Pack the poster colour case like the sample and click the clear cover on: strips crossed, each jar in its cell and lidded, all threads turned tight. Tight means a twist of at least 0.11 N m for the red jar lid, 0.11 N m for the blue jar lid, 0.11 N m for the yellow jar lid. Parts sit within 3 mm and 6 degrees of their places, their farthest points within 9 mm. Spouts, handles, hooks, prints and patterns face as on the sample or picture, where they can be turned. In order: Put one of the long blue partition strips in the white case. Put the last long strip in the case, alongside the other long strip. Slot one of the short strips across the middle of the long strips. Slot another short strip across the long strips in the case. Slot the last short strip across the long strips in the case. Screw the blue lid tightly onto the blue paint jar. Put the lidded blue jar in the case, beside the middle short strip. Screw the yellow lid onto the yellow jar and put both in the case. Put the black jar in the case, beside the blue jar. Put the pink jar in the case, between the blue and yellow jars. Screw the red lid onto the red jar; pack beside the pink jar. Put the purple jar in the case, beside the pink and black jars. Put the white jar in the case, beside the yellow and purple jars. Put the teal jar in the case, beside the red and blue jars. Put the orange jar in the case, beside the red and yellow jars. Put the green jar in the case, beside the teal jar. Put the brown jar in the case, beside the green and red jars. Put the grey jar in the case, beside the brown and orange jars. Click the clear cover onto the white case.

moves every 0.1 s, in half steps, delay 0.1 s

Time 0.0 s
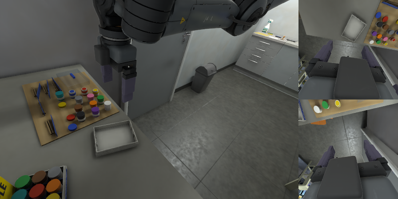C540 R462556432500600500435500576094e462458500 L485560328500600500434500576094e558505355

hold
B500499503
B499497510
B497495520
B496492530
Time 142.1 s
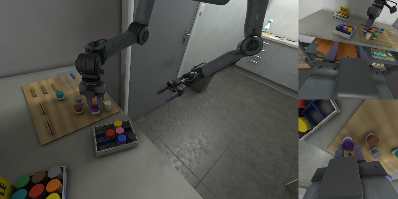C540 R452617367500600500400500496032e492551445 L531607386427521435434500575060e638543433

R545454476500514500500
R570470463500520500500
R588484453500524500500
R591494450500526500500
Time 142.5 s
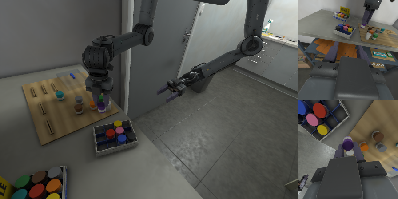C540 R464608361500600500400500508032e498551443 L531607386427521435434500575060e638543433

R593500451500528500500
R591500450500528500500
R589502451501526498500
R580504456499522497500
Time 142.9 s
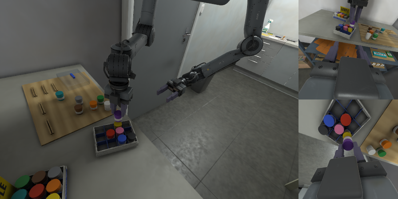C540 R484608350499600501404499529032e500550439 L531607386427521435434500575060e638543433

R556508472498516499500
R528514486500508500500
R509512495500504500500
R503506497
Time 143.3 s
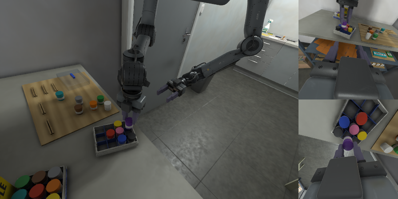C540 R494610345500600501408500538032e502549434 L531607386427521435434500575060e638543433

hold
hold
hold
R497512501500498500500
R496524500
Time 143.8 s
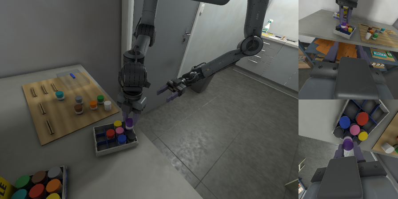C540 R495610345500600500408500539032e502549434 L531607386427521435434500575060e638543433

R498534499500498500500
R499536497
R500534500
R500528500
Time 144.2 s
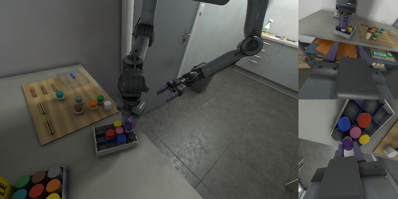C540 R494617344500600501407500538032e500549433 L531607386427521435434500575060e638543433

R500520500
R500512500500500500510
hold
hold
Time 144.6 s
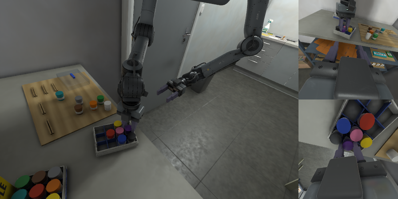C540 R494622344500600500407500538032e500548432 L531607386427521435434500575060e638543433

hold
hold
hold
hold
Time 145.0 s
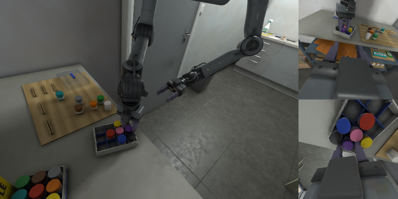C540 R494622345500600500407500538042e500548432 L531607386427521435434500575060e638543433

hold
R500488500
R497474503
R482472523500502500500
R462480547500504500506
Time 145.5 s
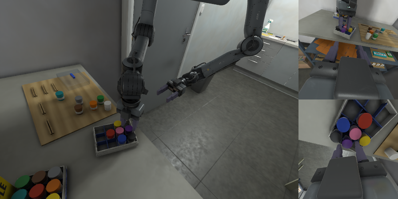C540 R493618345500600500407500538042e500549433 L531607386427521435434500575060e638543433

R445490568500504500500
R434496576500506500500
R430500581500506500500
R432502582500506500500
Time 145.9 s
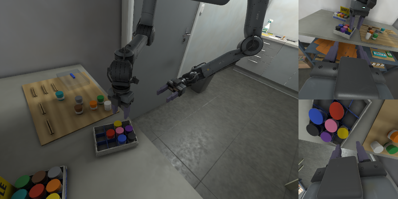C540 R481616360500600500409500541048e501552446 L531607386427521435434500575060e638543433

R433502580500506500500
R438502573502506501500
R451500557502504501500
R469500537
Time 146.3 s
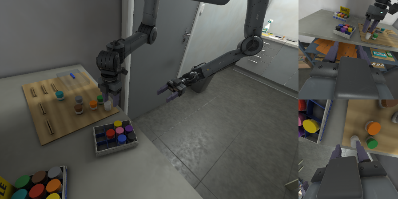C540 R467617377500600500411500545048e504553457 L531607386427521435434500575060e638543433

R485500515500502500500
R497500503
R500500500
hold
R500502500
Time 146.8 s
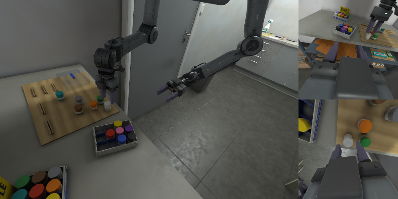C540 R464616380500600500411500546048e505553460 L531607386427521435434500575060e638543433

R500508500
R500516500
R500522500
R498520499500500500460
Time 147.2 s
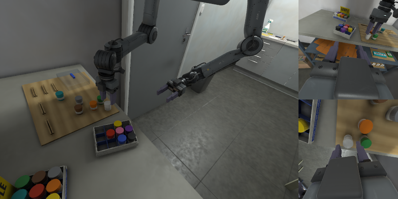C540 R464619380500600500411500546048e504553460 L531607386427521435434500575060e638543433

R499514502500500500460
R500508500500500500460
hold
R501500498500500500460
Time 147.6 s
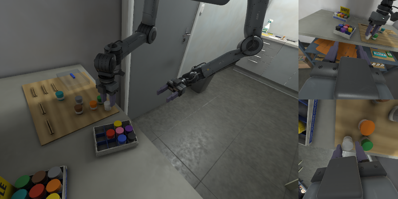C540 R464622381500600500411500546036e503553460 L531607386427521435434500575060e638543433

R500500500500500500490
R500500500500500500490
R500500500500500500490
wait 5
R500482500
R500464500
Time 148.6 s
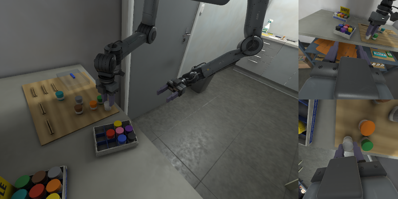C540 R464622380500600500411500546032e503553460 L531607386427521435434500575060e638543433

R506450492
R516446483500498500500
R538454462500496500500
R558470440500494500500
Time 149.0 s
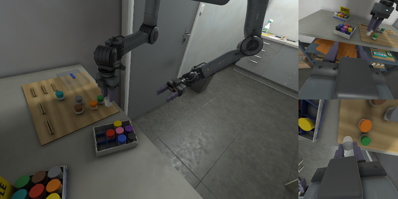C540 R465612379500600500411500546032e506553458 L531607386427521435434500575060e638543433

R570486428500494500500
R574496425500494500500
R573500427500492500500
R568502433
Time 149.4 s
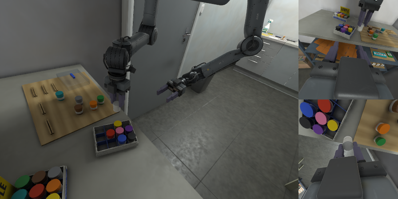C540 R480608364500600500409500542032e504552451 L531607386427521435434500575060e638543433

R546508454498496499500
R523514477
R508514492
R503508497
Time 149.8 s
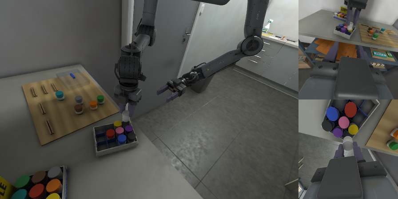C540 R490610354500600500408500538032e502551443 L531607386427521435434500575060e638543433

R501502498
hold
hold
R499512502
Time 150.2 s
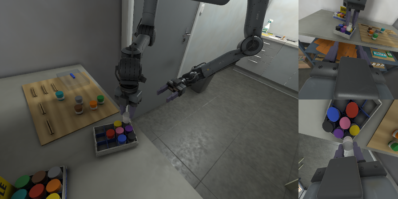C540 R491611353500600500408500538032e502551443 L531607386427521435434500575060e638543433

R499524502
R499534502
R500536500
R501534498
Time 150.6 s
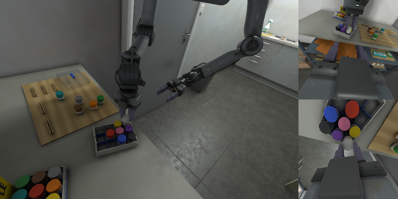C540 R490617354500600500408500538032e501551443 L531607386427521435434500575060e638543433

R500528500
R500518500
R500512500500500500510
hold
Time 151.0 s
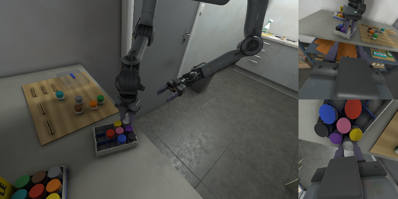C540 R490622354500600500408500538032e500551442 L531607386427521435434500575060e638543433

hold
hold
hold
hold
R500486500
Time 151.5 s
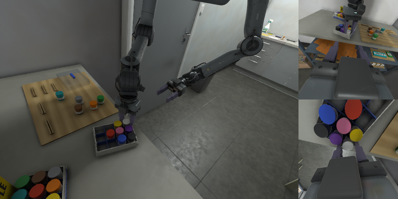C540 R490622354500600500408500538042e500551442 L531607386427521435434500575060e638543433

R495472502
R469472511
R440480522502500501506
R417488532
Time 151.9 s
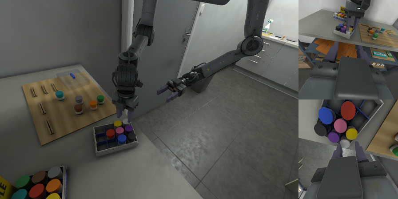C540 R486617355500600500408500538042e500551443 L531607386427521435434500575060e638543433

R404494535
R398498534
R397500536500500500500
R397500536
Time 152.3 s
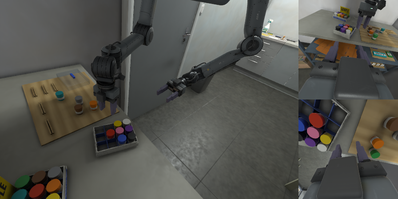C540 R465616363500600500408500538048e498551445 L531607386427521435434500575060e638543433

R397500536
R397500536e462494492
R397500536e456492492
R397500536
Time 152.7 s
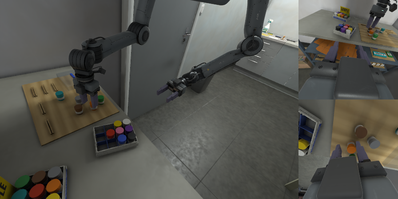C540 R442616371500600500408500538048e492551444 L531607386427521435434500575060e638543433

R399500537
R397500536
R397500536
R400498535
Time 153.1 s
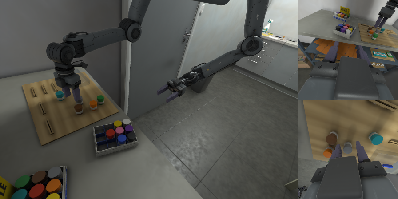C540 R419616379500600500408500538048e481548442 L531607386427521435434500575060e638543433

R405500533
R425500527
R453498517
R482500507
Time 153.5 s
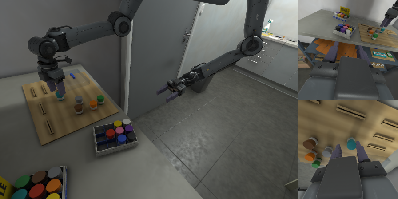C540 R401616385500600500408500538048e468542441 L531607386427521435434500575060e638543433

R495500502
R500500500
hold
R500502500
R500510500
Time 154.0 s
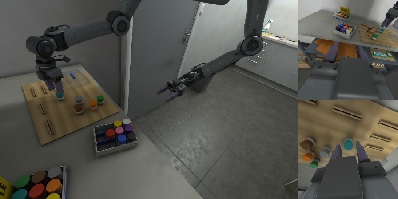C540 R400616386500600500408500538048e466541441 L531607386427521435434500575060e638543433

R502518501
R502520501
R500520500500500500460
R500514500500500500460
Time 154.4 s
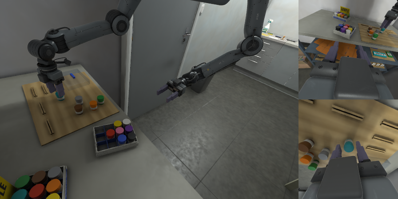C540 R400620386500600500408500538048e465541441 L531607386427521435434500575060e638543433

R500508500500500500460
R500504500
hold
R500500500500500500460
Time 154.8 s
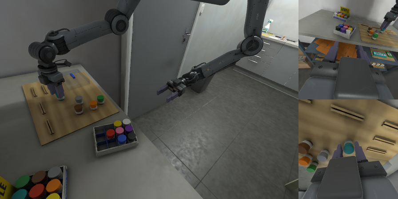C540 R400622386500600500408500538034e464540440 L531607386427521435434500575060e638543433

hold
hold
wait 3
R500482500
R503464499
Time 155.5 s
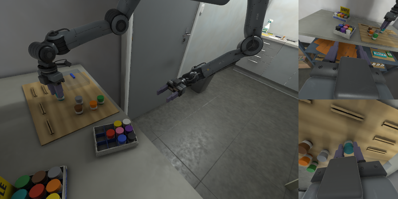C540 R400621386500600500408500538032e464540441 L531607386427521435434500575060e638543433

R508450492
R518444484
R544454464
R569472447500500500500
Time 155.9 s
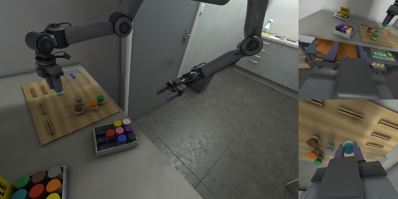C540 R403610383500600500408500538032e469543440 L531607386427521435434500575060e638543433

R584486436
R586496432
R584500432
R586500432
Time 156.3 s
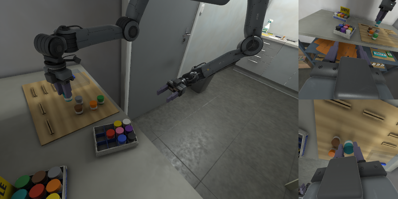C540 R421608369500600500408499538032e478545436 L531607386427521435434500575060e638543433

R588500433
R586500432
R585500434
R586500432
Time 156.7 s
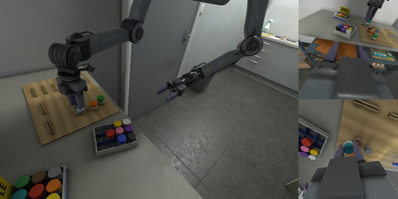C540 R440608355500600501408499538032e484546432 L531607386427521435434500575060e638543433

R586500432
R586500432
R586498432
R585498434
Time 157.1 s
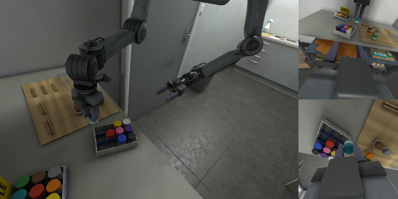C540 R459608340500600500408499538032e488544425 L531607386427521435434500575060e638543433

R584502436
R575504441
R552508459
R527512477
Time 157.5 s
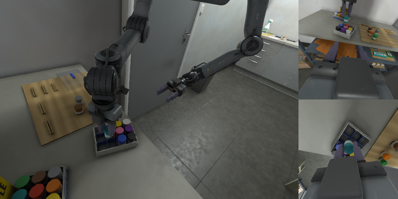C540 R477608326500600500408500538032e492539415 L531607386427521435434500575060e638544433

R510512491
R503508499
hold
hold
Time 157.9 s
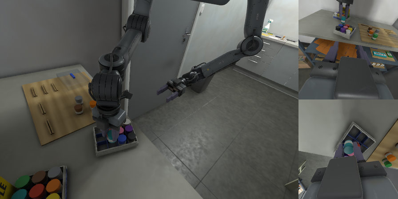C540 R479611325500600500408500538032e493538412 L531607386427521435434500575060e638543433

hold
R498510499
R496524498
R498534499
R498536499
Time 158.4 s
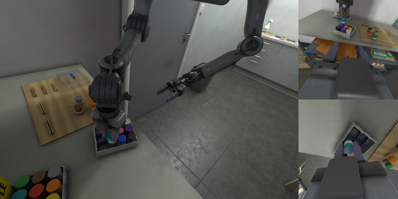C540 R479613325500600500408500538032e492537411 L531607386427521435434500575060e638543433

R500534500
R500528500
R500520500
R500512500500500500510
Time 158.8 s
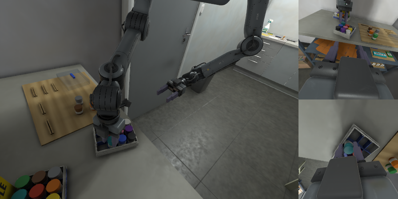C540 R478621324500600500408500538032e491535408 L531607386427521435434500575060e638543433

hold
hold
R500500500
hold
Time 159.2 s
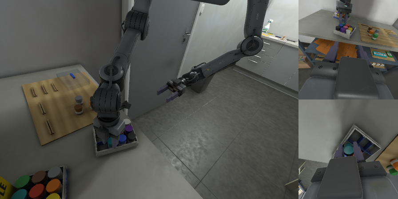C540 R478622324500600500408500538036e491534407 L531607386427521435434500575060e638543433

hold
hold
hold
R500488500
R498476504500496500500
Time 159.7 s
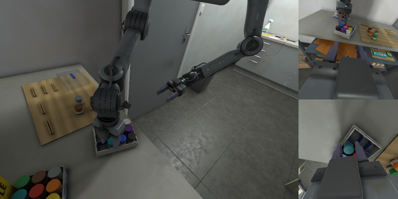C540 R478622325500600500408500538042e491534407 L531607386427521435434500575060e638543433

R488474519500478500500
R476480540500456500500
R461488561500432500500
R450494574500414500506e466526559
